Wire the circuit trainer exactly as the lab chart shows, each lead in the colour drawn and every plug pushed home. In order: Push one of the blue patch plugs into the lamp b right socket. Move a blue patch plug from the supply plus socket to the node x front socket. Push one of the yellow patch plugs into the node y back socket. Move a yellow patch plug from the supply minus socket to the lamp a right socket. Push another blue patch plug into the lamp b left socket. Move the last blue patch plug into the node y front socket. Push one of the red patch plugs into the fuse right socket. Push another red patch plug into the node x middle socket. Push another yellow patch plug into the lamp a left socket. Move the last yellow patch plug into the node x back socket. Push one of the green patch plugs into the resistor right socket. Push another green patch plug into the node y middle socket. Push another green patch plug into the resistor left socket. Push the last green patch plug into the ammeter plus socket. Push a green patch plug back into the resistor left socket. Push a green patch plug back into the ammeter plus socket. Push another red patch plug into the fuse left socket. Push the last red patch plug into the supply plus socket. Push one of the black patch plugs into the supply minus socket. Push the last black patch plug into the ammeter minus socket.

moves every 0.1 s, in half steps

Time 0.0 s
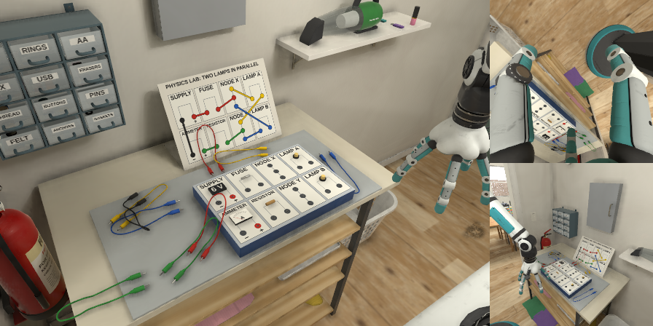C539 R608632398500600500415500448158t500410647i585472647m553573647r447573647l415472647e587497329

R499498498
Ri502499499l498499499
Ri510497495l490497495
Ri519494489l481494489
Ri518494489l482494489
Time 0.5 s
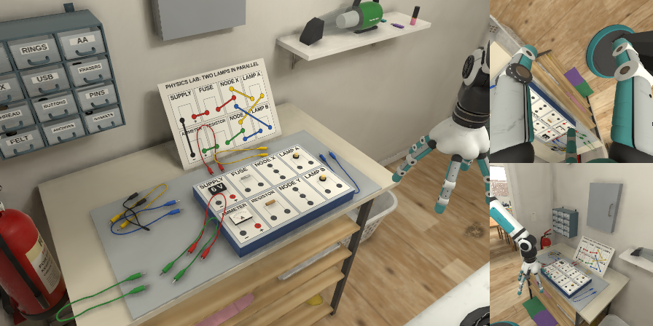C539 R607632398500600500415500448158t500410647i598468640m553573647r447573647l402468640e587497329

Ri516495489l484495489
Ri512496491l488496491
Ri507498494l493498494
Ri504499496l496499496
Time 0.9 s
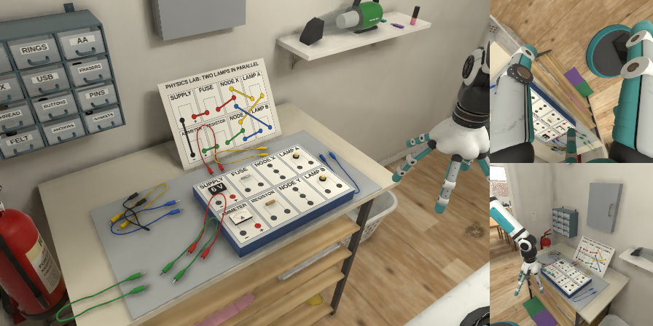C539 R607632398500600500415500448158t500410647i611464631m553573647r447573647l389464631e587497329

hold
Rt500504500m498497500r502497500
Rt500507500m496494500r504494500
Rt500510500m494492500r506492500
Rt500510500m494492500r506492500
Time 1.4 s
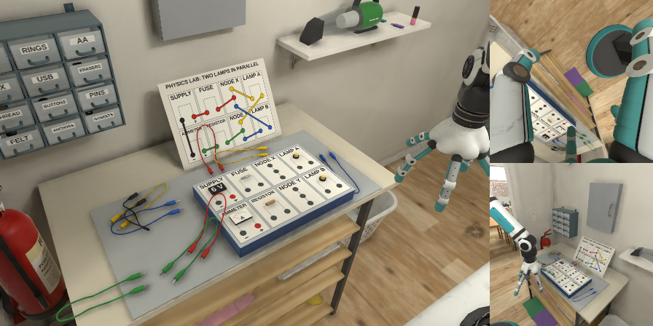C539 R607632398500600500415500448153t500415647i612464629m550568647r450568647l388464629e587497329

Rt500509500m494491500r506491500
Rt500507500m494491500r506491500
Rt500505500m494491500r506491500
Rt500505500m493491500r507491500
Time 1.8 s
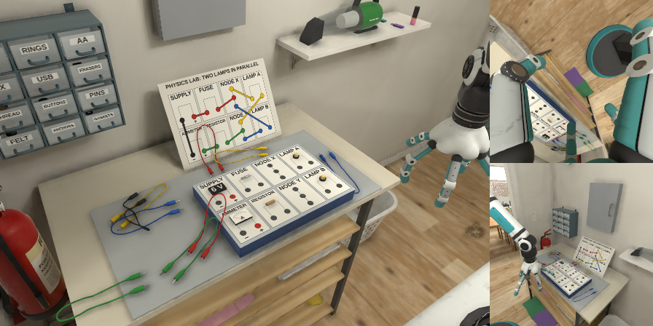C539 R607632398500600500415500448126t500427647i612464629m541556647r459556647l388464629e587497329

Rt500506500m493491500r507491500
Rt500507500m493491500r507491500
Rt500508500m493491500r507491500
Rt500508500m493491500r507491500
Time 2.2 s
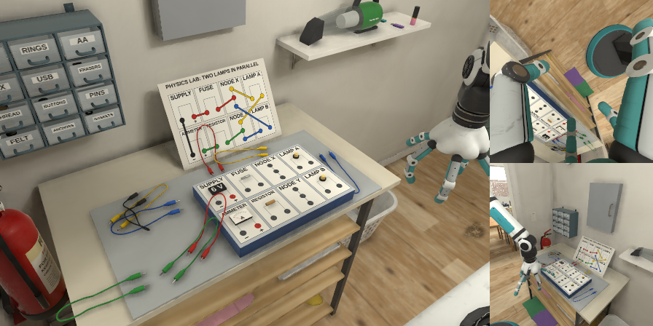C539 R607632398500600500415500448106t500434647i612464629m534547647r466547647l388464629e587497329

Rt500509500m493491500r507491500
Rt500509500m493490497r507490497
Rt500509500m493490493r507490493
Rt500509499m493490489r507490489
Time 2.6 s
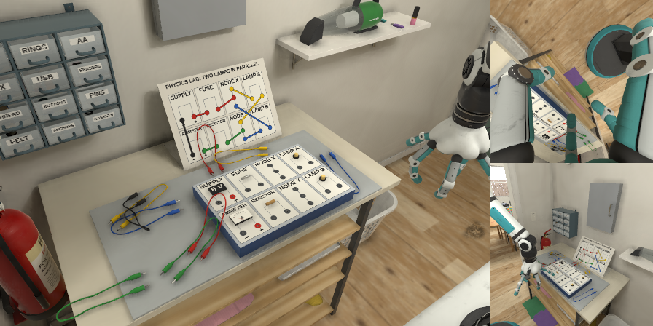C539 R607632398500600500415500448077t500446647i612464629m525534644r475534644l388464629e587497329

Rt500510499m494491488r506491488
Rt500511496m494492492r506492492
Rt500511492m498497496r502497496
Rt500511490m498497499r502497499
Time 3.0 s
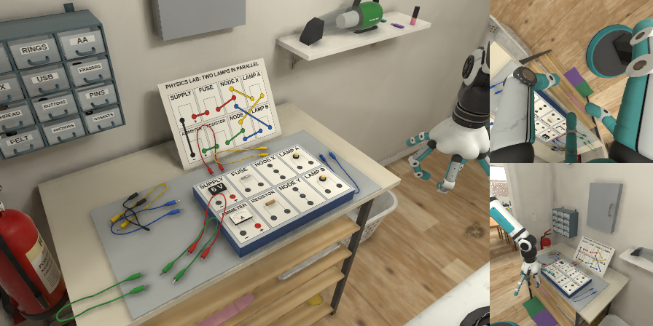C539 R607632398500600500415500448052t500459643i612464629m518525633r482525633l388464629e587497329

Rt500510490m497497500r503497500
Rt500510493
Rt500506499m498498499r502498499
Rt500506497i499500502m495493495r505493495l501500502
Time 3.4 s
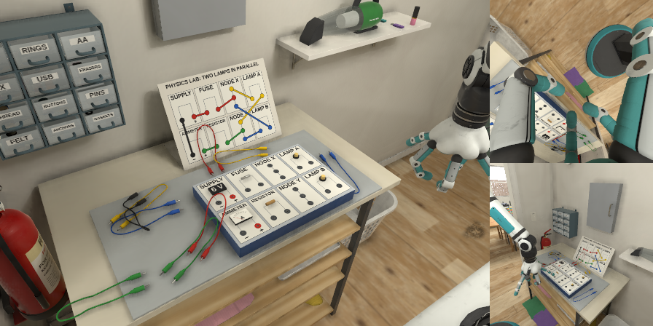C539 R607632398500600500415500448039t500471633i612464629m515522633r485522633l388464629e587497329

Rt500497500i501500500m500499500r500499500l499500500
Rt500500499
Rt500503499i499500500m501501501r499501501l501500500
Rt500503500i499500500m501501501r499501501l501500500
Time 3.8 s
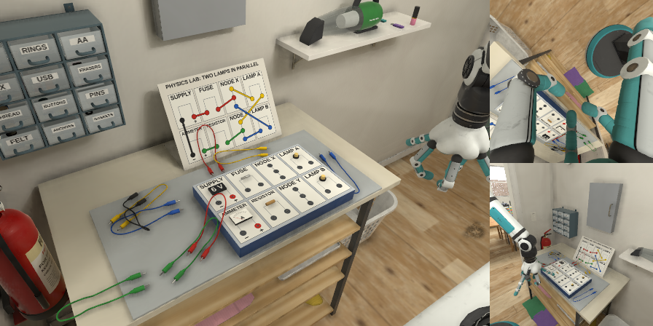C539 R607632398500600500415500448036t500472633i613464629m515520632r485520632l387464629e587497329

hold
hold
Ri501500500l499500500
Ri500500501l500500501
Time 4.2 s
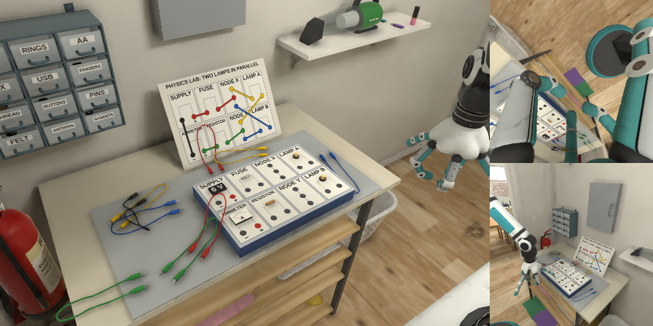C539 R607632398500600500415500448035t500474633i613463628m515520633r485520633l387463628e587497329

R501498498i500500501l500500501
hold
hold
Ri501500499l499500499
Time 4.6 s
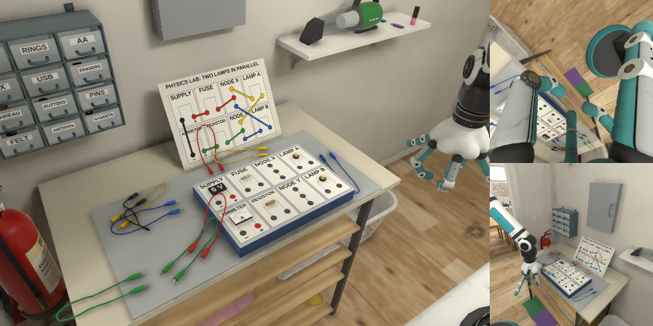C539 R608632398500600500415500448035t500474633i612464630m515520633r485520633l388464630e587497329

B503498500
B512492500
R500500500i502499498l498499498 B525485500
B535479500
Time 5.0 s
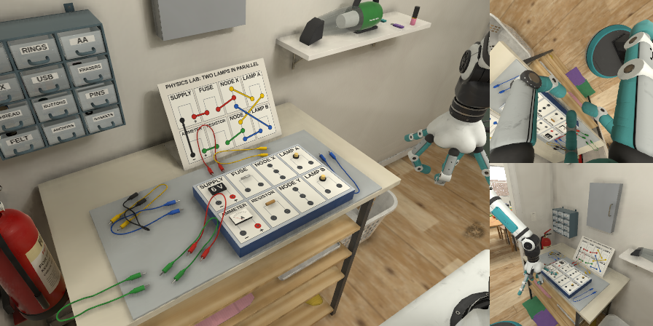C539 R608631405500600500415500448035t500474633i612464630m515521633r485520633l388464630e587497335

B542474500
Ri500500499l499500499 B545472499
B545473499
B540476500
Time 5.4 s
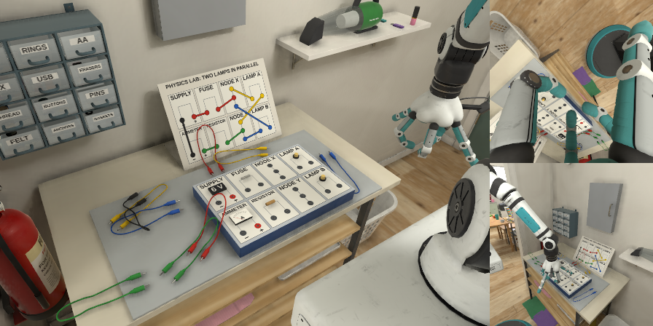C539 R608632429500600500415500448035t500474633i610464632m515521633r485520633l387464629e587497357

Ri503499497 B532480500
Ri504499496 B521487500
Ri504499496
Ri504499496
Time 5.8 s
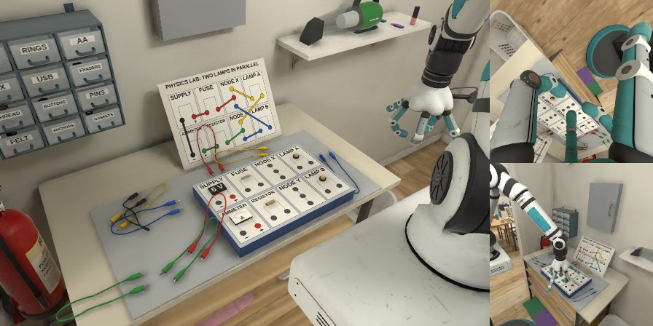C539 R608632437500600500415500448035t500474633i610465632m515521633r485520633l387464629e587497368

hold
Ri504499496
hold
Ri504499496
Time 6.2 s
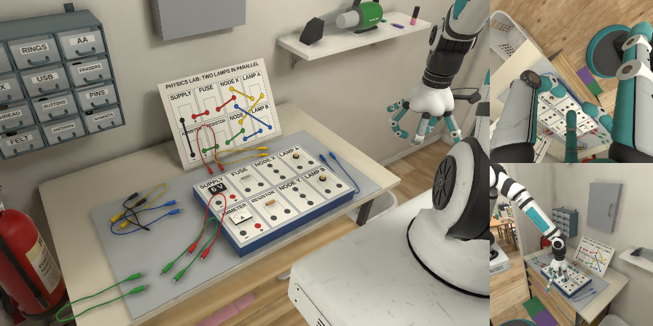C539 R608632437500600500415500448035t500474633i610464631m515521633r485520633l387464629e587497368

hold
hold
R491508521500532500500
R482520547500564500500
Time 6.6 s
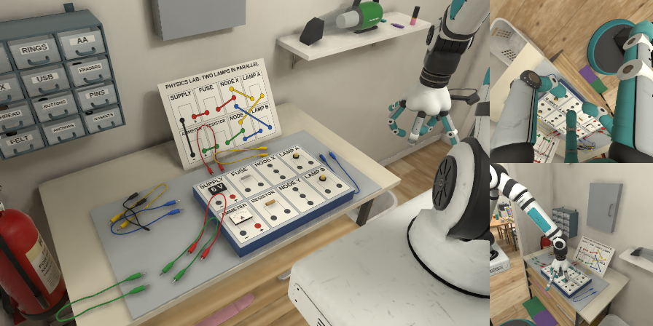C539 R607633440500600500407500462035t500474633i611464631m515520633r485520633l387464629e587498370

R479526558500584500500
R478524556500592500500
R481520551502598499500
R482518547502600499500
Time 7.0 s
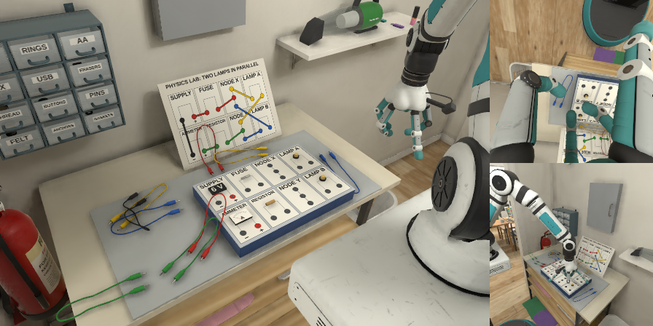C539 R602638452500600500404500530035t500474633i611464631m515520633r485520633l387464629e587504380

R485516542502598499500
R485516542502598499500
R486516539500598500500
R485516537501598502500
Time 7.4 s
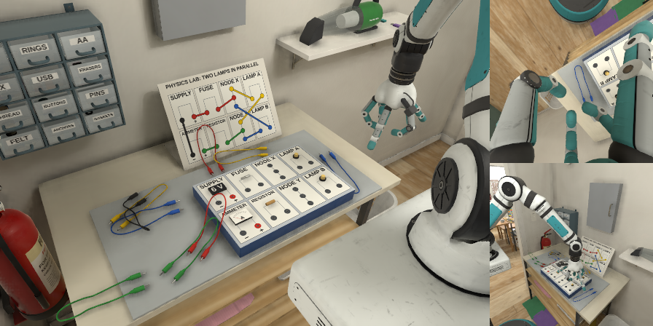C539 R599642461500600499448501586035t500474633i611464631m515520633r485520633l387464629e586510387

R485514537502598499500
R485514537502600499500
R487514535502600499500
R487516535502598499500
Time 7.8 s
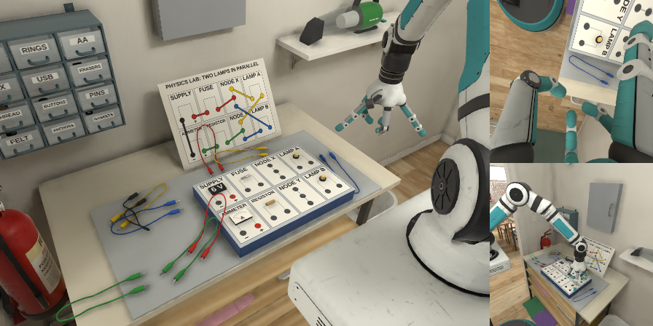C539 R596646470500600500519500598035t500474633i611464631m515520633r485520633l387464629e585515393

R485514535500598500500
R485514535501598502500
R487514537502598499500
R487516537502598499500
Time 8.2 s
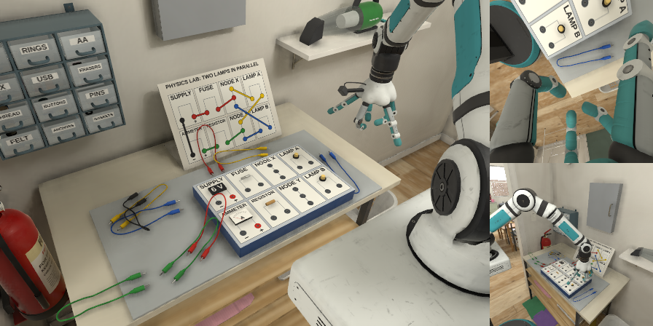C539 R593649478500600499580500560035t500474633i611464631m515520633r485520633l387464629e584522399

R485516537502598499500
R485514537502598499500
R485514537502598499500
R484516540502598501500
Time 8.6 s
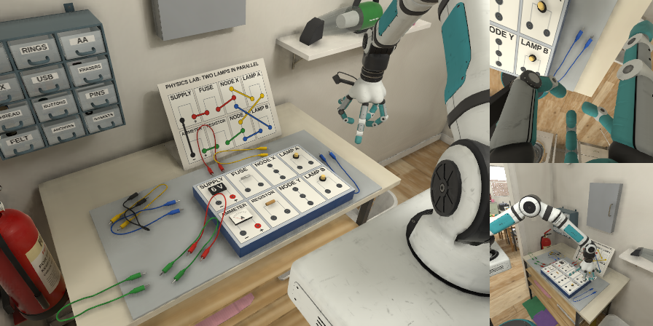C539 R590653485501600500600499501035t500474633i611464631m515520633r485520633l387464629e583529404

R483518544502600501500
R482518547500600500500
R480520549500598500500
R479522551502594499500
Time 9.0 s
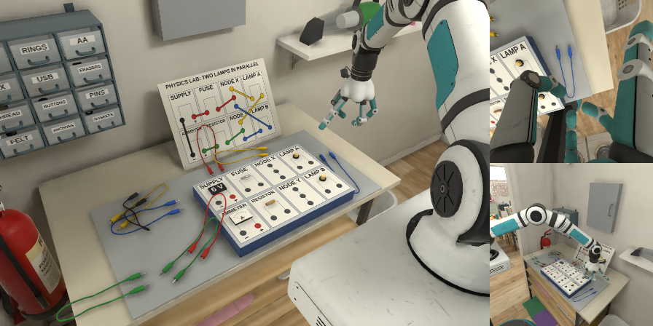C539 R586657496500600499575500433035t500474633i611464631m515520633r485520633l387464629e581540410

R481522551502582499500
R483518544502564499500
R490510525502536499500
hold
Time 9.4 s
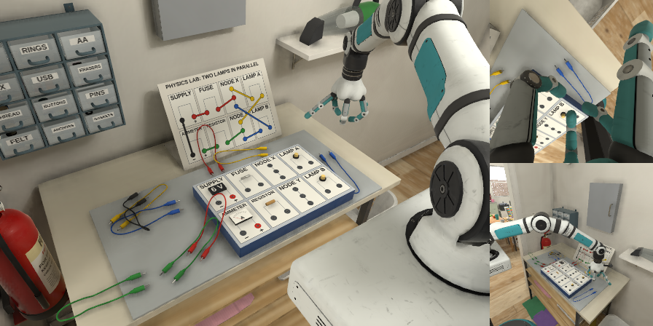C539 R583662506500600500536500407035t500474633i611464631m515520633r485520633l387464629e579552415

hold
R499496496500500500500
hold
hold
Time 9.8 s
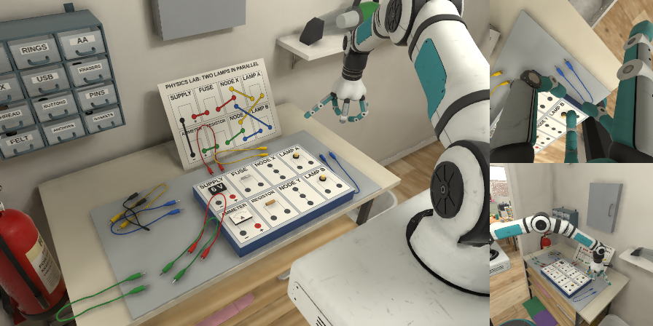C539 R583661505500600500535500406035t500474633i611464631m515520633r485520633l387464629e579552415

Ri506498494l499499498
Ri499500501l508502507
Ri486504511l516505512
Rl516505512
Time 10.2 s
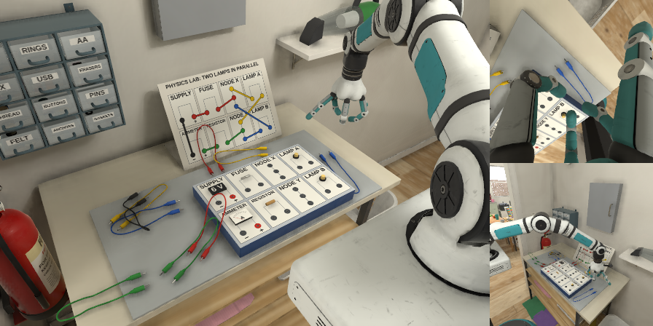C539 R583661505500600500535500407035t500474633i607466635m515520633r485520633l396466636e579552415

Ri484505512l517505511
Ri483505510l517506509
Ri482506509l518506508
Ri482506508l518506507
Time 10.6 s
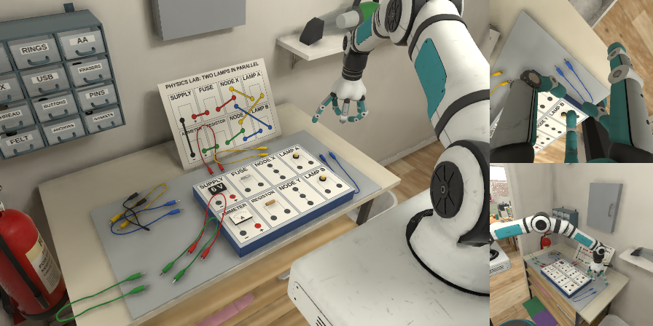C539 R583661505500600500536500407035t500474633i589471646m515520633r485520633l414472646e579552415

Ri481506507l519506506
Ri481506505l519506504
Ri481506504l519506503
Ri483506503l519506502
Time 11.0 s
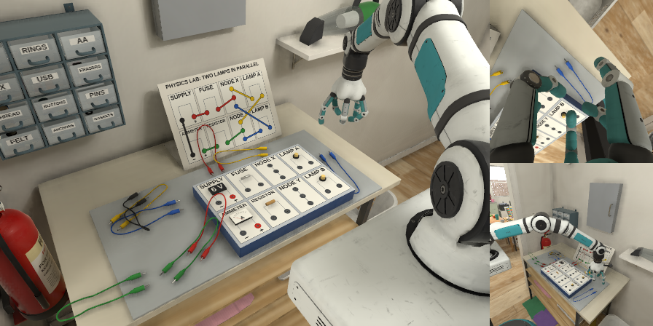C539 R583661505500600500536500407035t500474633i564479654m515520633r485520633l438480652e579552415

R501502498502500501500i485505501l519506501
R501526498507500504500i489504500l516505499
R502554499514500506500i492502499l511504499
R500580500525500508500i493502499l508503498
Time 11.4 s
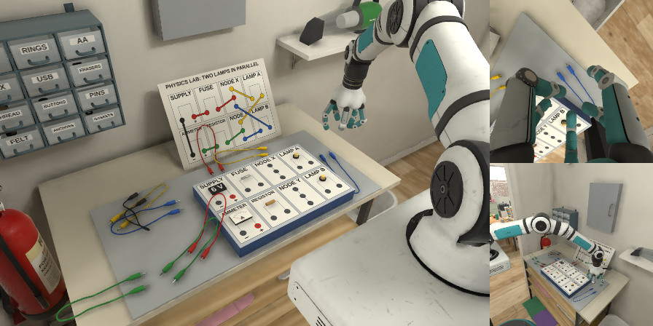C539 R583668506498600505535505407035t500474633i552483654m515520633r485520633l455485652e580553415

R501592502532500512500i493502499l506502498
R501594498530502512500i493502498l505502498
R503588497525502510500i494502498l505501497
R501572498516500504500i495502498l505501497
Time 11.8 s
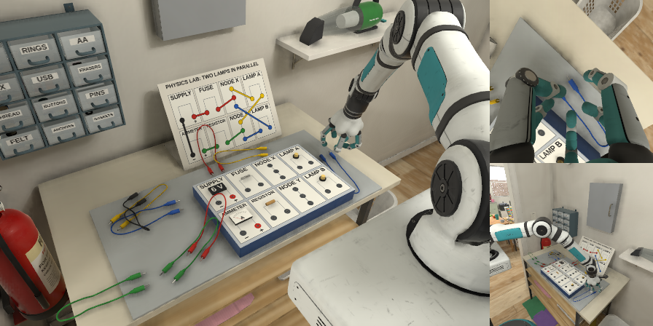C539 R583687507490596525533527410035t500474633i543486652m515521633r485521633l462488650e583558416

R501556498i495502498l505501497
R499530498i495502497
Ri495502497l502501499
Ri495501497
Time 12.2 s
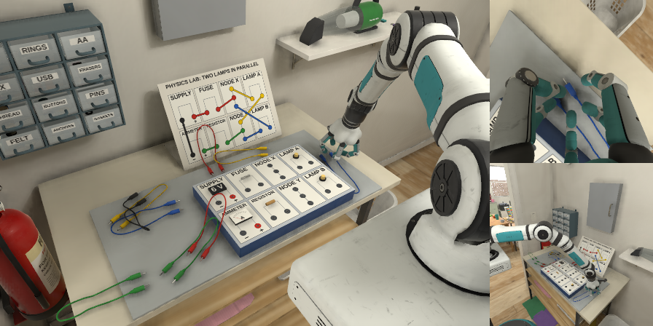C539 R583695507490596527534529410035t500474633i537488649m515521633r485521633l466489647e583564417

Ri496501497
Ri497501498
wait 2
R498496499
hold
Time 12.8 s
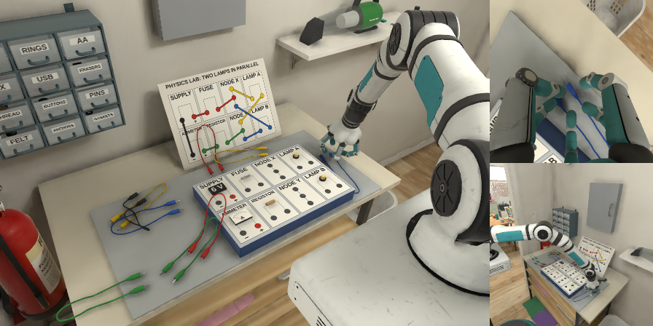C539 R583695507490596527534529410035t500474633i533489646m515521633r485521633l467489647e583564417

hold
hold
hold
hold
R500498500
hold
R499498498
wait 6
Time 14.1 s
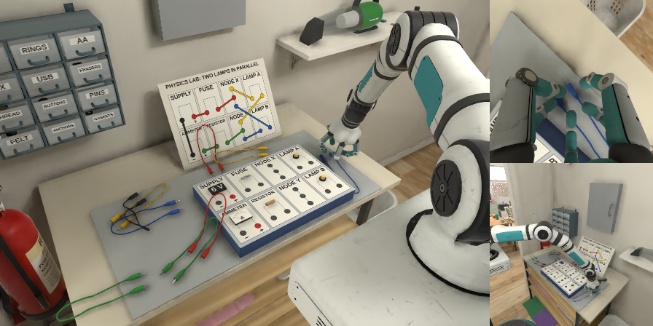C539 R583695507490596527534529410035t500474633i533489646m515521633r485521633l467489647e583564417

R499496496500498500500
hold
R501498498
hold
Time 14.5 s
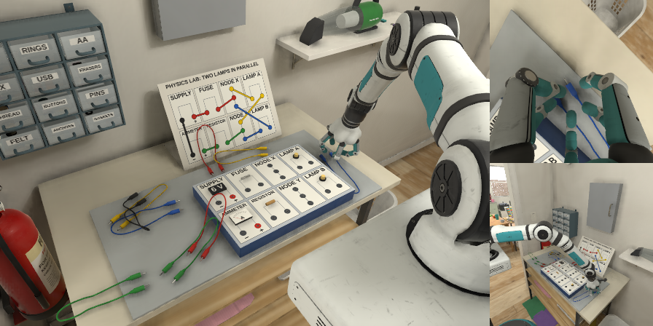C539 R583695507490596527534529411035t500474633i533489646m515521633r485521633l467489647e583564417

hold
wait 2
R499496498502502499500
hold
hold
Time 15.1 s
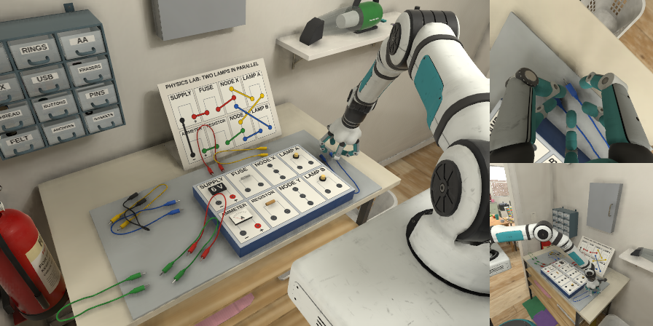C539 R583695507490596528534529411035t500474633i533489646m515521633r485521633l467489647e583563417

hold
R499498498500498500500
hold
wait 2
R499502496
